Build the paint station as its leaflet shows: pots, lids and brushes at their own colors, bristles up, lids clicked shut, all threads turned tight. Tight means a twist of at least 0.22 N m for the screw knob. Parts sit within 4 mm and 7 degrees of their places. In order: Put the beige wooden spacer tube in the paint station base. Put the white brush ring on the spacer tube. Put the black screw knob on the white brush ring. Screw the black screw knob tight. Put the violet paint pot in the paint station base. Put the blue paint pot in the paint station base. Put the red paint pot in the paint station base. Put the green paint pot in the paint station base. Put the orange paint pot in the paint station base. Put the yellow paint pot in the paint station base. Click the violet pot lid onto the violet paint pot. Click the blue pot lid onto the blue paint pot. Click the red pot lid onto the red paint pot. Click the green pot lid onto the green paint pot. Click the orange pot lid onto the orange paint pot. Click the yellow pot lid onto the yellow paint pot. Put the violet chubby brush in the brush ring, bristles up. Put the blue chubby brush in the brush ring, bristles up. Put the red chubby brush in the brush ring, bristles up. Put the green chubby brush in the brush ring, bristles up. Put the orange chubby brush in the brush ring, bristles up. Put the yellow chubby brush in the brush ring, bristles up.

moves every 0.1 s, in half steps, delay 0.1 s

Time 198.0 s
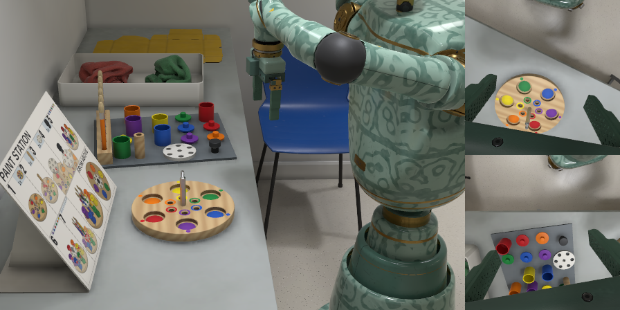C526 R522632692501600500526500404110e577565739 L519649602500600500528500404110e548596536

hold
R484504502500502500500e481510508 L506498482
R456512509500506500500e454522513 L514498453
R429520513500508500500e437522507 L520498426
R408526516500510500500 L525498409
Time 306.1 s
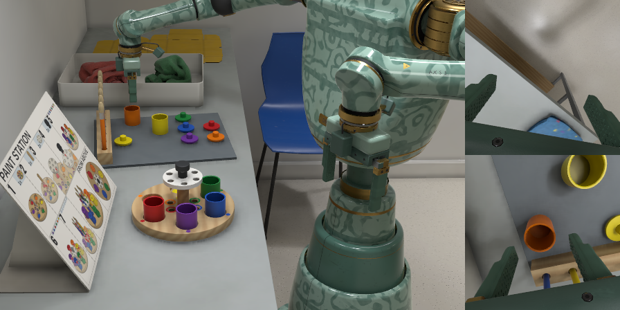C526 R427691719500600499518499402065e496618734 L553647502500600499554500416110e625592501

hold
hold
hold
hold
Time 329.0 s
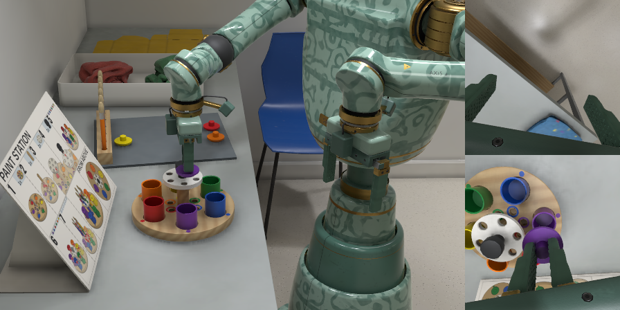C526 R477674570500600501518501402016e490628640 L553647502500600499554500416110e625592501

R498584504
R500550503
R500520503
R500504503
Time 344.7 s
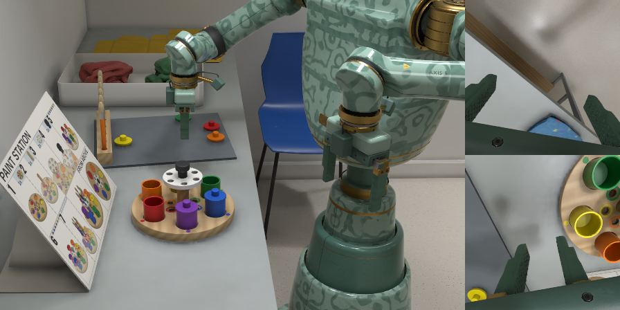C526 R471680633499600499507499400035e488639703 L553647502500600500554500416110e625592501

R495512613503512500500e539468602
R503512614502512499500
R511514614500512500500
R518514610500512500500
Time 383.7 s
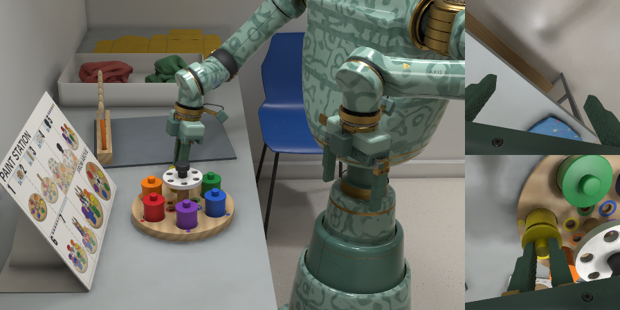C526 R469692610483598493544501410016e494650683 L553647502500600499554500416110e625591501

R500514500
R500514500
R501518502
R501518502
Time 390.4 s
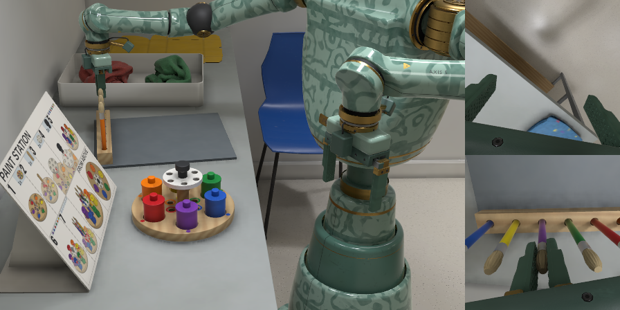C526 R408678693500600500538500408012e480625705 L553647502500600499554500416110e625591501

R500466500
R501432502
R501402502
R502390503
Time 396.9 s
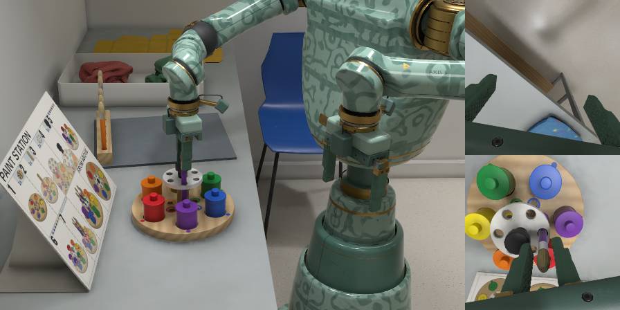C526 R474675582499600499537500407025e479623654 L553647502500600499554500416110e625591501

R497400510
R484410535
R468432566500502500500e472462558
R454458587501504502500e476482580
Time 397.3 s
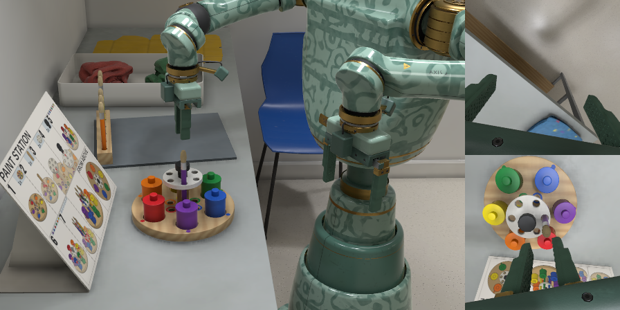C526 R473656585498600499537500407025e474611657 L553647502500600500554500416110e625591501

R449478596500504503503
R448492599500504503500
R448498602500504503500
R448500602501504504500
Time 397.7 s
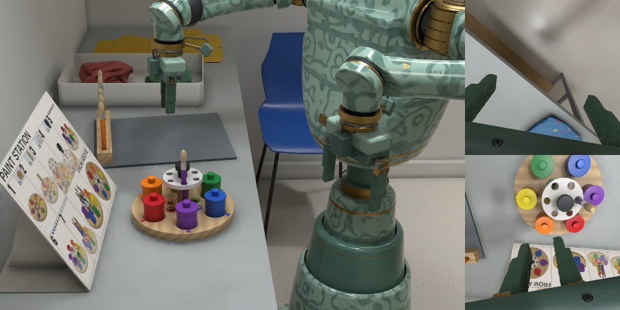C526 R463650604496600498534499406028e470609675 L553647502500600500554500416110e625591501

R448502602501504504500e508506591
R448502602500504503500e514508586
R450502601500504503500
R448500599
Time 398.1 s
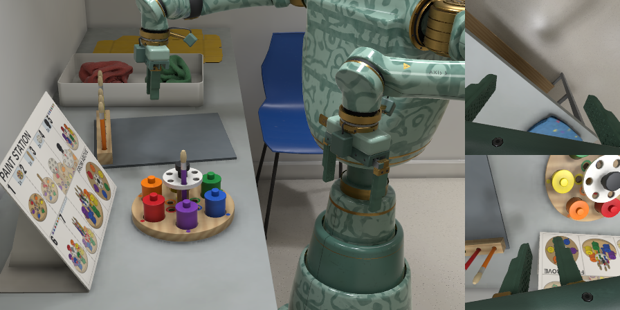C526 R452651625494600498532500405028e472610695 L553647502500600500554500416110e625591501

R448500599501504504500
R448502599
R448502602501504504500
R450500601500504503500
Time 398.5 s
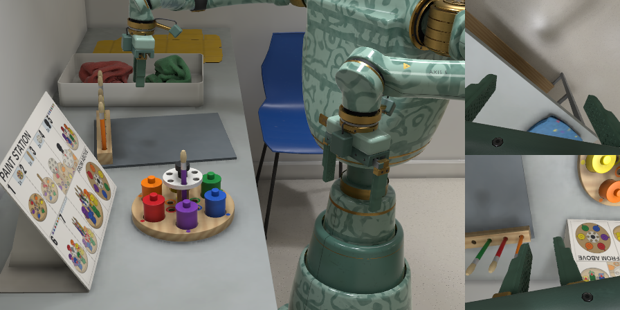C526 R441651645491600497529500404028e476608711 L553647502500600500554500416110e625591501

R450500601498504504503
R448500599
R448500599501504504500
R448500599501504504500
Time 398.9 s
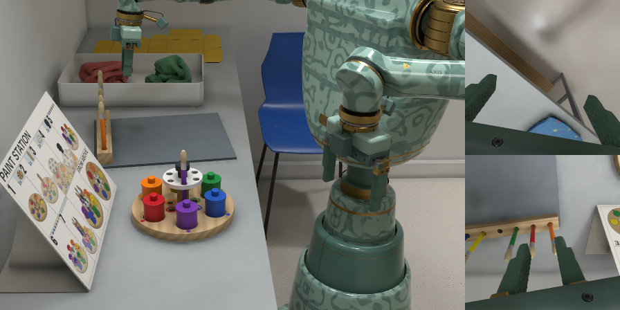C526 R430651667489599496527500404031e482606723 L553647502500600499554500416110e625591501

R450500598499504506500
R448500599
R450500601500504503500
R450502598498504504500
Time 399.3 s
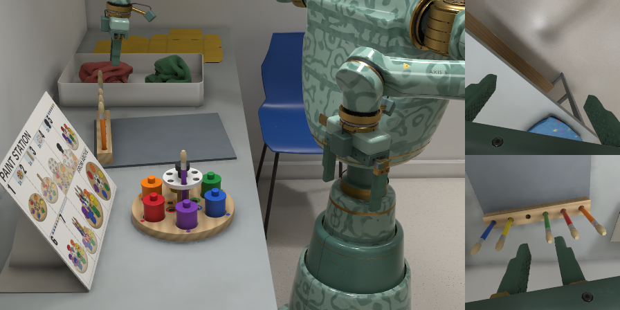C526 R419651687486599497525500403031e486603729 L553647502500600499554500416110e625591501

R448506599499504506500
R449516596499504506500
R452528588501504504500
R467542562
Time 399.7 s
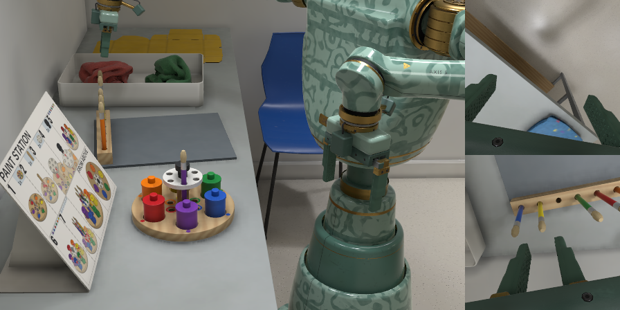C526 R408653708484599496522499403031e487603730 L553647502500600499554500416110e625591501

R484550531
R494536512
R498514501
hold
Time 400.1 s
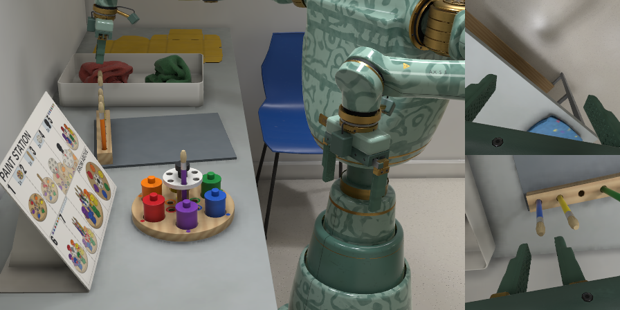C526 R404661717483598496522500402031e485606727 L553647502500600499554500416110e625591501

hold
R497520500
R496540501
R497554500
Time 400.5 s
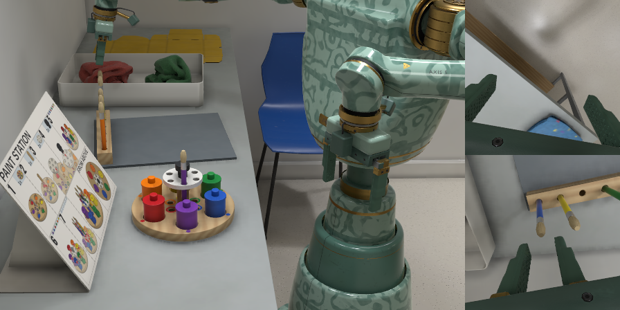C526 R404663717483598497522500402031e485607726 L553647502500600499554500416110e625591501

R500556500
R500552500
R502546499
R500528500
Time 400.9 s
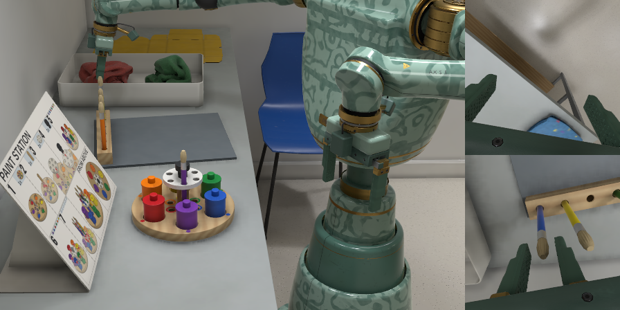C526 R403674717483598497522500402031e484611724 L553647502500600499554500416110e625591501

hold
hold
R503498500500502500469
hold
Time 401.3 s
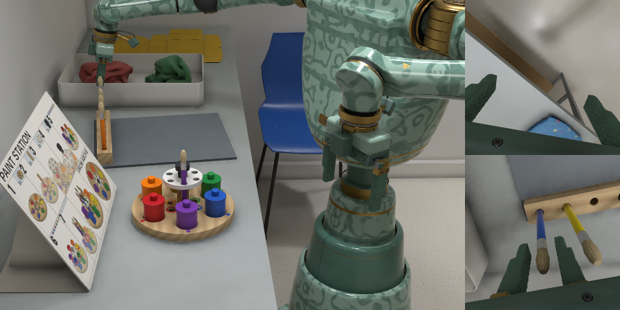C526 R403678717483598497522501402031e484613723 L553647502500600499554500416110e625591501

R500500500
hold
hold
hold
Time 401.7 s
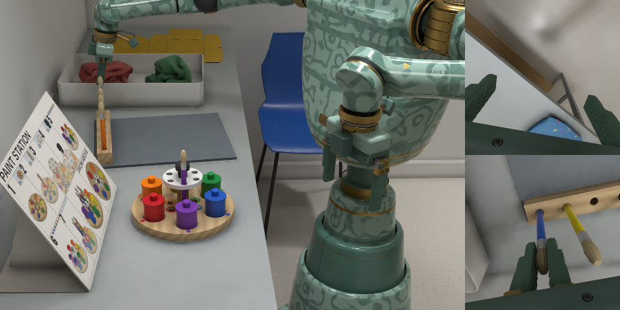C526 R403678717483598497521501402012e484613722 L553647502500600499554500416110e625591501

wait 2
R501466502
R501432502
R503404500
R502392499
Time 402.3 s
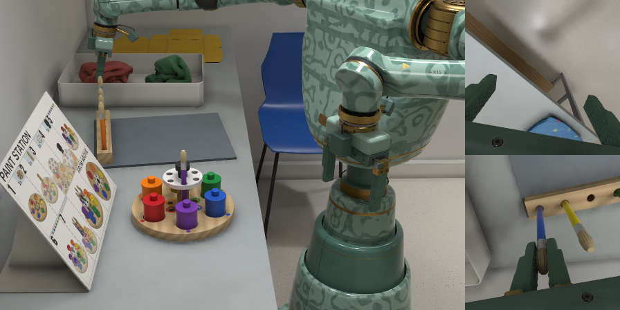C526 R403672717483598497521501402012e485610724 L553647502500600499554500416110e625591501

R501386502500498500500
R501386502
R501384502
R505388493
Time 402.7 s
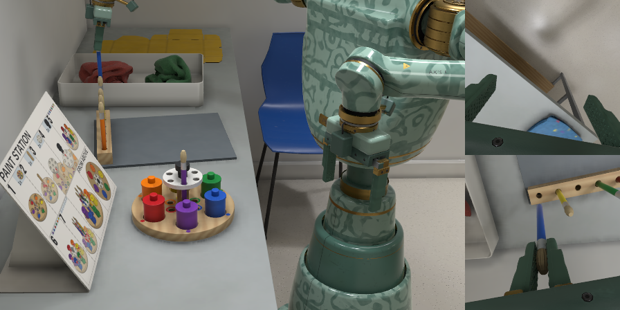C526 R403649717482598497521501402012e484603727 L553647502500600499554500416110e625591501

R521406468
R536432439
R550460418
R558484406
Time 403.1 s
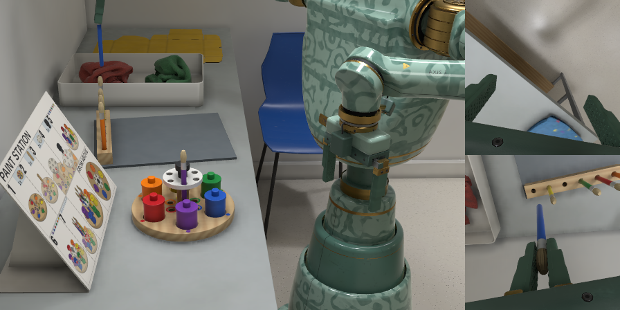C526 R407629711482598497521501402012e484598727 L553647502500600499554500416110e625591501

R560500402
R559506400
R560510399
R560510399
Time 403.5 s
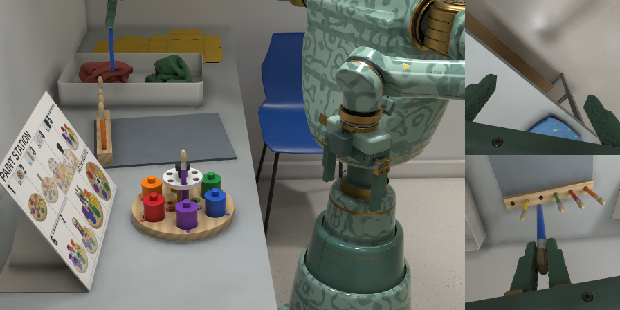C526 R419628691482598497521501402012e486597729 L553647502500600499554500416110e625591501

R560510399
R559508400
R559510400
R559510400
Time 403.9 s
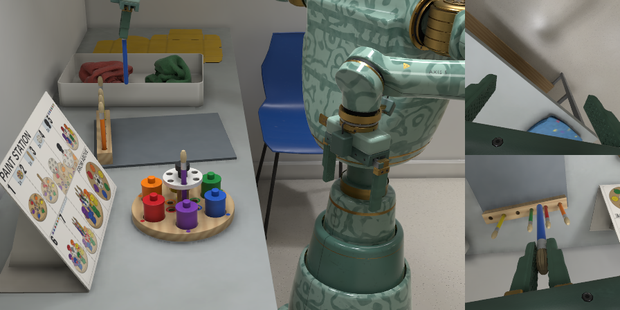C526 R431629671482598497521501402012e483598726 L553647502500600499554500416110e625591501

R559508400
R560508402
R560508402
R560508402
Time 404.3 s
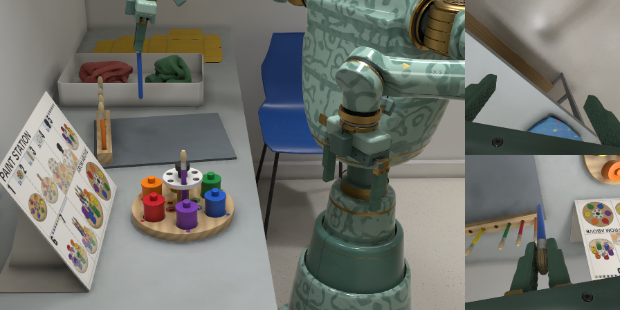C526 R443632650482598497521501402012e477599716 L553647502500600499554500416110e625591501

R559508400
R557508401e474504419
R559508403e479504415
R559508403e484500411
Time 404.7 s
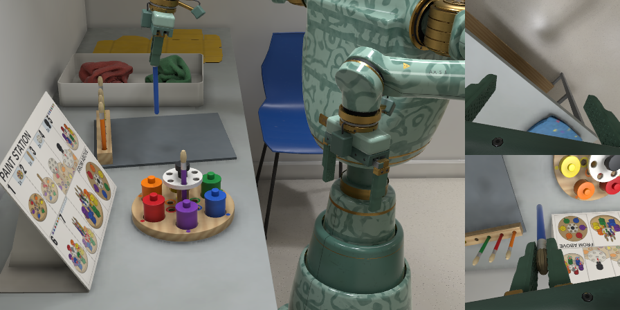C526 R455633629483598497521501402012e471599700 L553647502500600499554500416110e625591501

R559506403e489496405
R559508403
R559510403498498501500
R559516403e509504401
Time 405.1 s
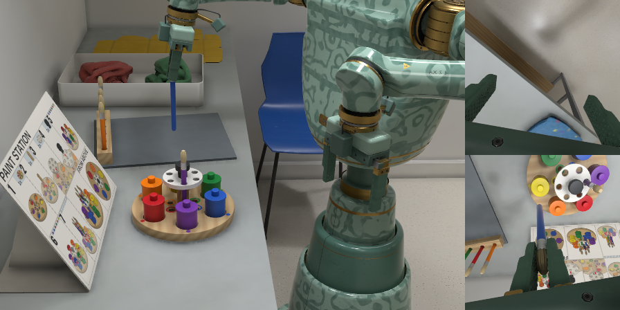C526 R467635609483598497521501402012e468598680 L553647502500600499554500416110e625591501

R556530410e515520406
R549546420e521534420
R530558451e517546454
R512562480e512552486
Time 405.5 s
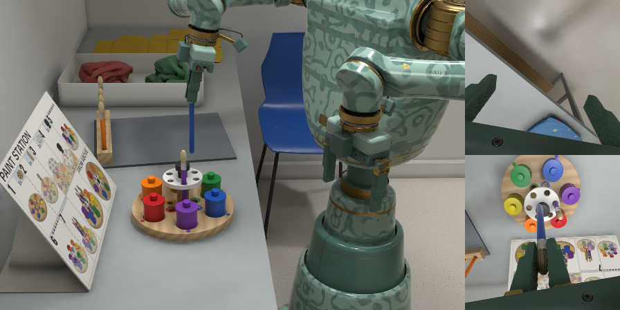C526 R478642590482598497522501402012e471601660 L553647502500600499554500416110e625591501

R502542499
R498514501499500498500
hold
hold
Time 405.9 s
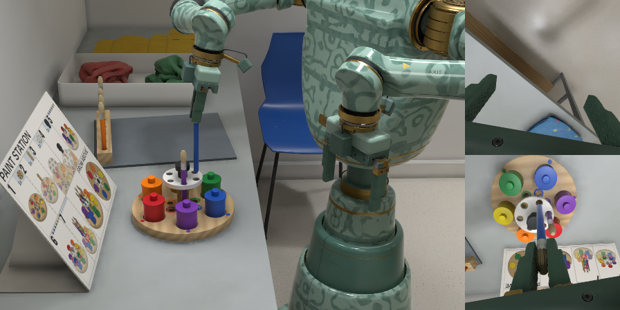C526 R480650587482598496522500402012e473608658 L553647502500600499554500416110e625591501

R498514501
R498528501
R498534501
R500530500
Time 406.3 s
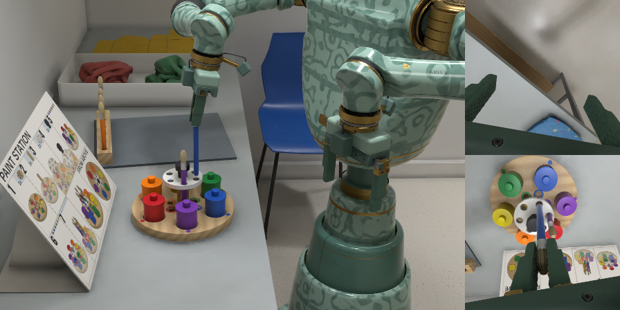C526 R480653587483598496522500402012e473610658 L553647502500600499554500416110e625591501

R501540502
R501552502
R500564503e516552508
R501566502
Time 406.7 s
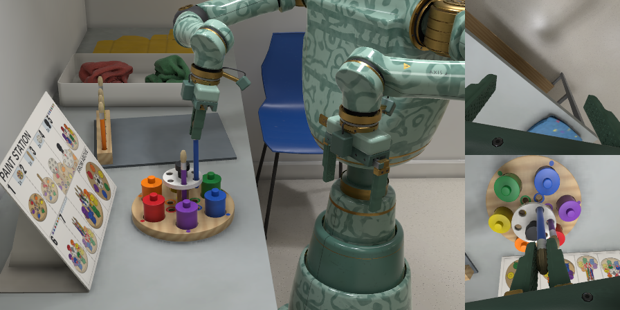C526 R480662587483598497522500402012e475616659 L553647502500600499554500416110e625591501

R501554502
R500538500
R500528500
R501524502
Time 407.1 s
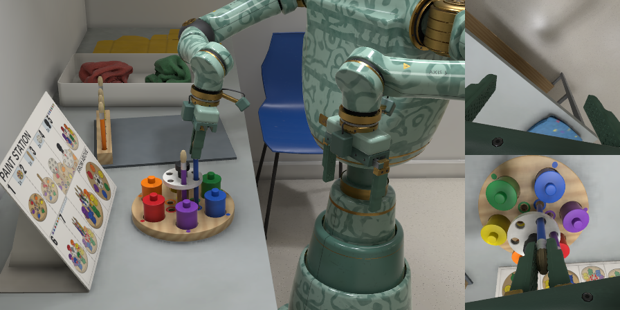C526 R480673587483598496522500402012e478624660 L553647502500600499554500416110e625591501

R501514502
hold
hold
R500502500500500500513
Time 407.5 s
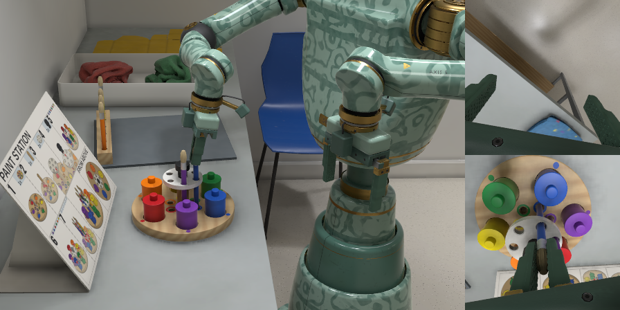C526 R480676587482598496522500402012e479626661 L553647502500600499554500416110e625591501

hold
hold
hold
hold
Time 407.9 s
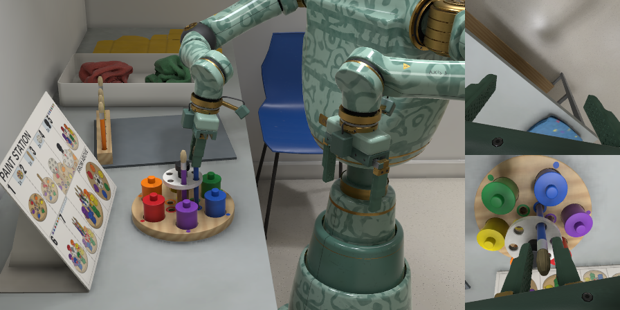C526 R480677587482598496522500402025e479627661 L553647502500600499554500416110e625591501

hold
hold
R501498502
hold
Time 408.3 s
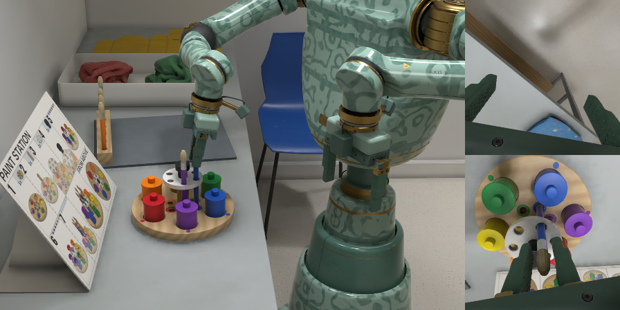C526 R480677587482598496522500402025e479627661 L553647502500600499554500416110e625591501

R501480502
R500452500
R498424504
R496404508
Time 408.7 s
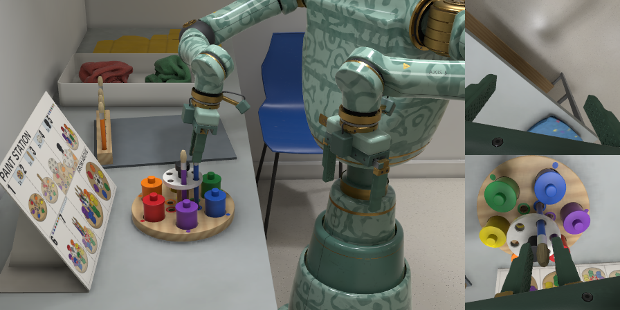C526 R480672587482598496522500402025e478624660 L553647502500600499554500416110e625591501

R484410531502500499500e475442523
R466430560502500496503e475458555
R452460584e479476583
R445480595501500494500e486486595
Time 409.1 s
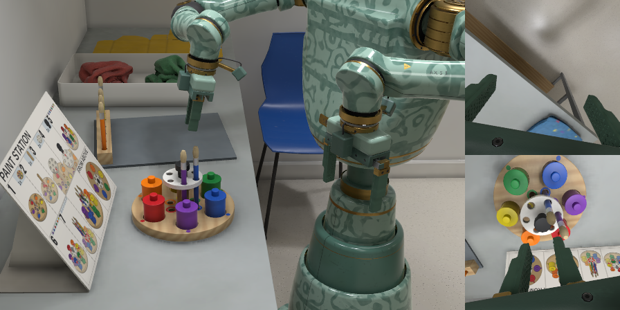C526 R476655593483599496522500402028e472613666 L553647502500600500554500416110e625591501

R441494597502500493500e494498596
R440498595503502495500e502502593
R437500595503502495500e508502588
R436500594503500495500
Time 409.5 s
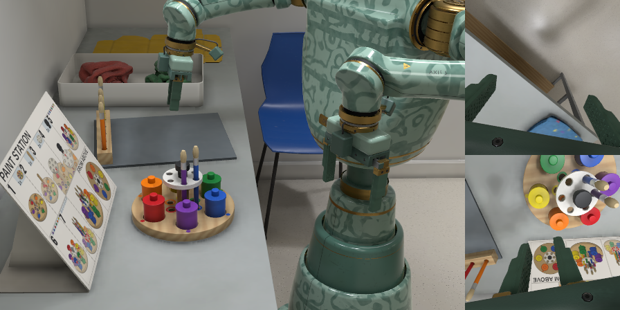C526 R464652613487599497522500402028e471611685 L553647502500600500554500416110e625591501

R435500592503500495500
R432500589502502496503
R428500587502502496500
R426498584501500494500
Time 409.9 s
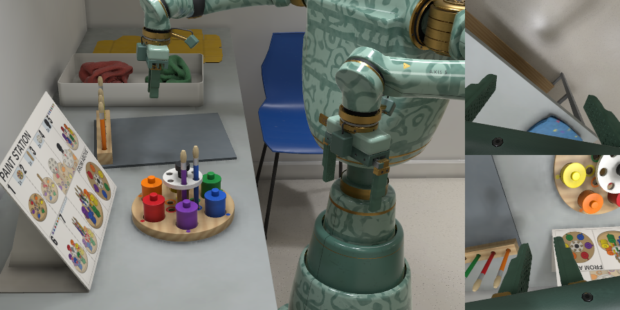C526 R451652632491600498521500402031e473610701 L553647502500600499554500416110e625591501

R425498582501500494500e512500534
R425498579502500496500
R424500578502502496500
R420500576502502496500
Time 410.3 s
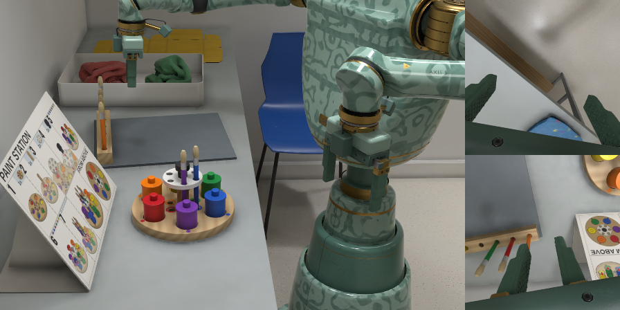C526 R435652649495600498521499402031e476610710 L553647502500600499554500416110e625591501

R420508573502500496500
R420518570502500496500
R438534554
R464550531
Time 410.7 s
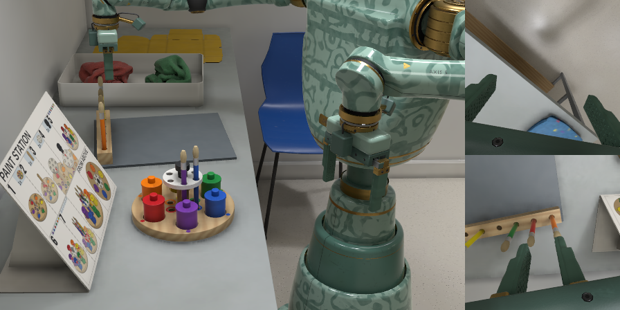C526 R418654665500600499521499402031e475609708 L553647502500600499554500416110e625591501

R486546511
hold
R502504499501500502500
hold
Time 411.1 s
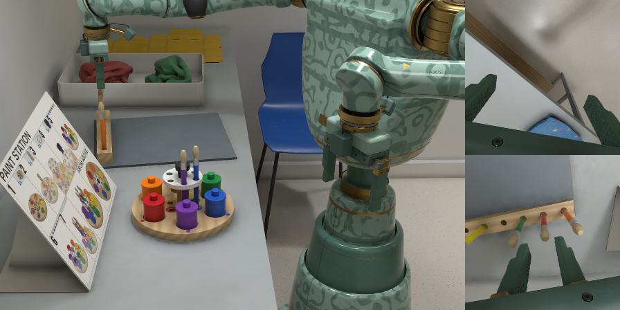C526 R413662669500600500521500402031e475612706 L553647502500600499554500416110e625591501

R500500500
R499512498
R498532494
R498548494
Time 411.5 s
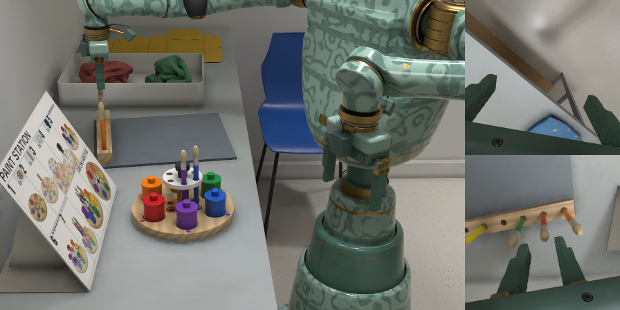C526 R413663669499600500521500402031e475613706 L553647502500600499554500416110e625591501

R500554497
R500554500
R500552500
R500536500
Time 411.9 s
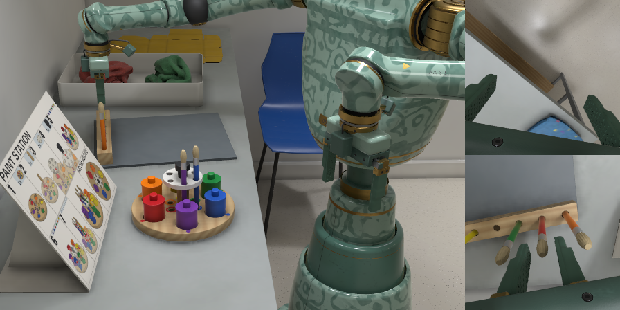C526 R413674668500600500521500402031e476617704 L553647502500600499554500416110e625591501

R501516502
R502502499
R502500499500500500469
hold
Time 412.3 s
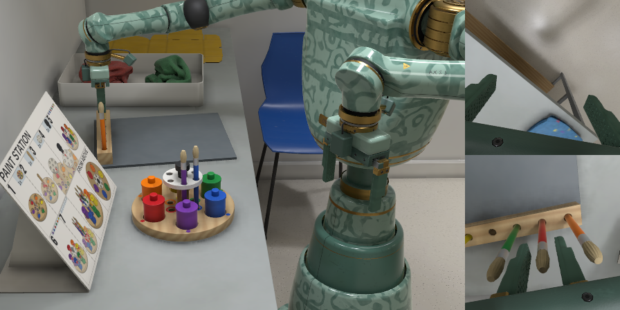C526 R413679668499600500521500402031e476619703 L553647502500600499554500416110e625591501

R501498502
hold
hold
hold
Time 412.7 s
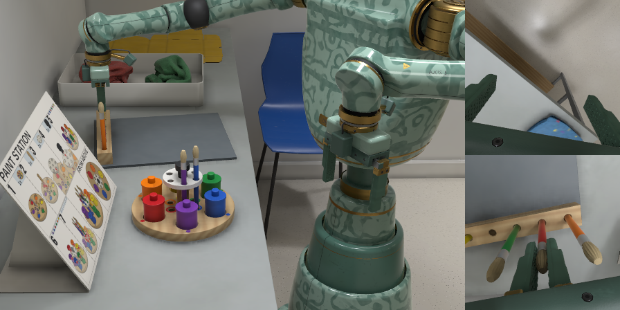C526 R413679668500600500521500402012e477619703 L553647502500600499554500416110e625591501

R500470500
R502438499
R508410497
R523402490
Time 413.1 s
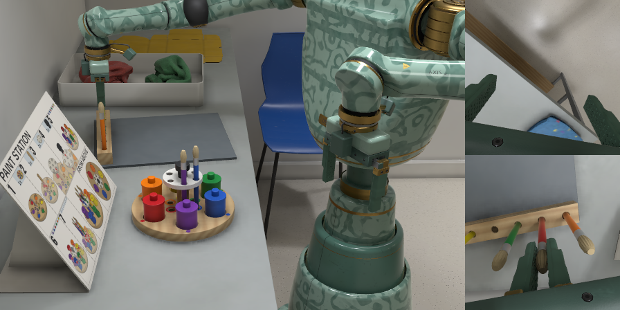C526 R413673668499600500521500402012e476617704 L553647502500600499554500416110e625591501

R547414476
R572436459
R589458448502498499500
R595472443
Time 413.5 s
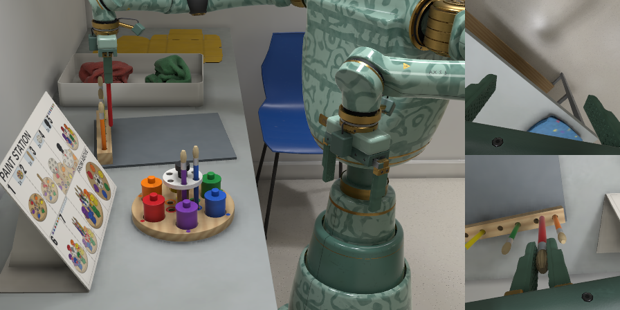C526 R422656663498600500521500402012e476610710 L553647502500600499554500416110e625591501

R596480437499498498500
R591480431498496497500
R586480425
R578480418500498497500
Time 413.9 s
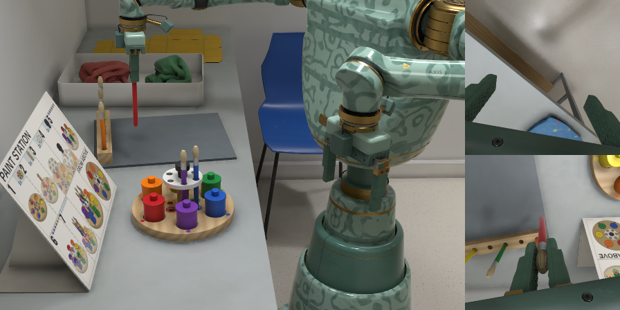C526 R441650650498600500522500403012e477608712 L553647502500600499554500416110e625591501

R570480412e477498439
R564478406499498498500
R555478401499496498500
R546478397
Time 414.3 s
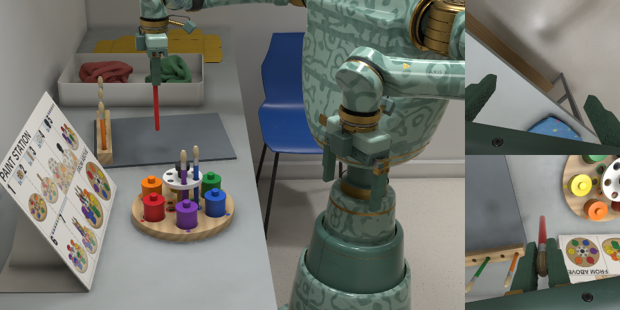C526 R455646632499600500523500403012e472606701 L553647502500600499554500416110e625591501

R537480395500498500500
R530480392e493488394
R522482389498498501500e502494392
R516486388e510494390
